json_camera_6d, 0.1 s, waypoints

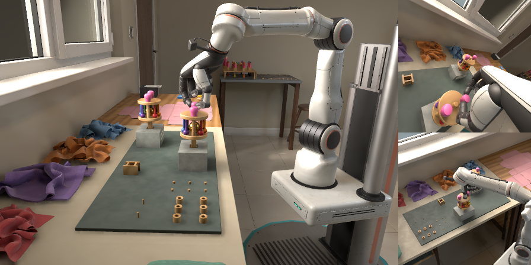R -14 -77 987, 0 95 30, -58 -25 77, 11, tips 24 43 154, 25 87 157, 9 64 89, -15 61 79, -31 60 72. Base. Camera 410, 1 -95 -30
{"arm": {"position": [-0.014, -0.077, 0.987], "rotation": [-0.811, 0.172, -0.559, -0.585, -0.246, 0.773], "gripper": 0.011, "thumb": [0.024, 0.043, 0.154], "index": [0.025, 0.087, 0.157], "middle": [0.009, 0.064, 0.089], "ring": [-0.015, 0.061, 0.079], "little": [-0.031, 0.060, 0.072]}, "base": [0.000, 0.000, 0.000]}

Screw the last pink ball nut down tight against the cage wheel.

{"arm": {"position": [-0.014, -0.077, 0.989], "rotation": [-0.535, 0.248, -0.808, -0.845, -0.165, 0.509], "gripper": 0.016, "thumb": [0.024, 0.039, 0.154], "index": [0.025, 0.091, 0.157], "middle": [0.009, 0.064, 0.090], "ring": [-0.015, 0.062, 0.079], "little": [-0.031, 0.059, 0.072]}, "base": [0.000, 0.000, 0.000]}
